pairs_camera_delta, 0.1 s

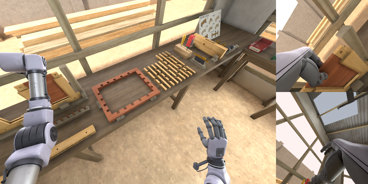R 316 160 529, -5 -70 72, -1 -72 -70, 79, tips 15 0 124, 25 93 125, 5 94 125, -15 94 122, -37 92 108. L -567 -70 631, -21 65 73, 47 72 -50, 7, tips 15 -29 123, 21 -52 126, 5 -51 125, -11 -48 121, -28 -48 109. Base. Head -3 54. Camera 752, 0 -59 -81

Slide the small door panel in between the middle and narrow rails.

R: position x=+0 y=+0 z=+0 grip=+1 thumb thumb_x=+0 thumb_y=+0 thumb_z=+0 index index_x=+0 index_y=+1 index_z=+0 middle middle_x=+0 middle_y=+1 middle_z=-1 ring ring_x=+0 ring_y=+0 ring_z=+0 little little_x=-1 little_y=+1 little_z=+0 | L: position x=+0 y=+10 z=+14 grip=-7 thumb thumb_x=+6 thumb_y=-43 thumb_z=-23 index index_x=-3 index_y=+35 index_z=-22 middle middle_x=+0 middle_y=+5 middle_z=-2 ring ring_x=+1 ring_y=+7 ring_z=-4 little little_x=+0 little_y=+0 little_z=+0 | base forward=+0 left=+0 turn_left=+0.0 | head pan=-0.2 tilt=+0.0
